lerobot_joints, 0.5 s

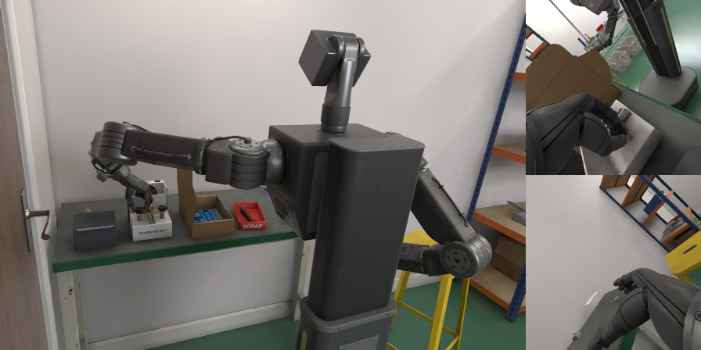R joints -56 16 -7 128 63 43 35, 289 -261 90, 96 28 5, 28 -96 4, 81, tips 13 -10 103, 18 89 104, 3 90 105, -11 90 102, -24 88 86. L joints 97 59 -124 63 144 -81 -117, 484 399 100, 0 -1 -100, 28 96 -1, 16, tips 15 -25 104, 21 -53 105, 5 -53 105, -8 -36 47, -18 -35 43. Torso joints 719. Base. Camera -691 529 653, 85 -40 -34, -40 -91 8
{"right_j1.pos": -56.3, "right_j2.pos": 15.6, "right_j3.pos": -7.0, "right_j4.pos": 127.7, "right_j5.pos": 63.4, "right_j6.pos": 43.3, "right_j7.pos": 34.9, "right_grip.pos": 100, "right_thumb_x.pos": 12.6, "right_thumb_y.pos": -10.4, "right_thumb_z.pos": 103.3, "right_index_x.pos": 17.7, "right_index_y.pos": 89.0, "right_index_z.pos": 104.3, "right_middle_x.pos": 3.3, "right_middle_y.pos": 89.7, "right_middle_z.pos": 105.3, "right_ring_x.pos": -10.5, "right_ring_y.pos": 89.9, "right_ring_z.pos": 102.2, "right_little_x.pos": -23.6, "right_little_y.pos": 87.9, "right_little_z.pos": 85.7, "left_j1.pos": 96.6, "left_j2.pos": 58.6, "left_j3.pos": -124.1, "left_j4.pos": 62.9, "left_j5.pos": 143.5, "left_j6.pos": -80.8, "left_j7.pos": -117.2, "left_grip.pos": 20, "left_thumb_x.pos": 15.0, "left_thumb_y.pos": -24.7, "left_thumb_z.pos": 103.9, "left_index_x.pos": 20.6, "left_index_y.pos": -53.0, "left_index_z.pos": 104.8, "left_middle_x.pos": 5.4, "left_middle_y.pos": -53.3, "left_middle_z.pos": 104.6, "left_ring_x.pos": -8.4, "left_ring_y.pos": -36.0, "left_ring_z.pos": 47.0, "left_little_x.pos": -18.4, "left_little_y.pos": -34.9, "left_little_z.pos": 43.0, "t1.pos": 719.2, "forward.pos": 0.0, "left.pos": 0.0, "turn_left.pos": 0.0}

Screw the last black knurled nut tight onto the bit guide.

{"right_j1.pos": -56.4, "right_j2.pos": 15.6, "right_j3.pos": -7.0, "right_j4.pos": 127.9, "right_j5.pos": 63.4, "right_j6.pos": 43.3, "right_j7.pos": 34.8, "right_grip.pos": 100, "right_thumb_x.pos": 12.5, "right_thumb_y.pos": -10.3, "right_thumb_z.pos": 103.3, "right_index_x.pos": 17.8, "right_index_y.pos": 89.0, "right_index_z.pos": 104.3, "right_middle_x.pos": 3.3, "right_middle_y.pos": 89.6, "right_middle_z.pos": 105.3, "right_ring_x.pos": -10.6, "right_ring_y.pos": 89.9, "right_ring_z.pos": 102.2, "right_little_x.pos": -23.6, "right_little_y.pos": 87.8, "right_little_z.pos": 85.8, "left_j1.pos": 102.1, "left_j2.pos": 72.0, "left_j3.pos": -123.5, "left_j4.pos": 80.3, "left_j5.pos": 137.8, "left_j6.pos": -58.9, "left_j7.pos": -83.6, "left_grip.pos": 27, "left_thumb_x.pos": 15.3, "left_thumb_y.pos": -21.5, "left_thumb_z.pos": 104.0, "left_index_x.pos": 20.9, "left_index_y.pos": -56.2, "left_index_z.pos": 104.6, "left_middle_x.pos": 5.5, "left_middle_y.pos": -55.9, "left_middle_z.pos": 104.5, "left_ring_x.pos": -8.9, "left_ring_y.pos": -35.4, "left_ring_z.pos": 47.3, "left_little_x.pos": -17.9, "left_little_y.pos": -34.2, "left_little_z.pos": 42.8, "t1.pos": 718.6, "forward.pos": 0.0, "left.pos": -0.1, "turn_left.pos": 0.0}
